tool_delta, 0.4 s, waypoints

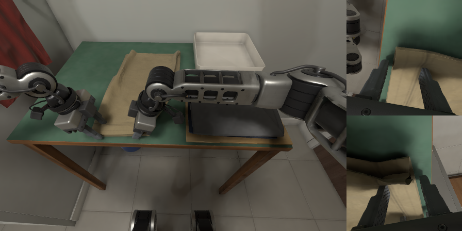R -114 416 267, -42 91 4, -1 4 -100, 45. L -234 415 266, 26 96 4, 1 -4 100, 45. Base. Head 0 53. Camera 1219, 0 79 61, 100 0 0

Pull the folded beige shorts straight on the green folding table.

R503499504 L501500504500500500500 B500500500 E500499
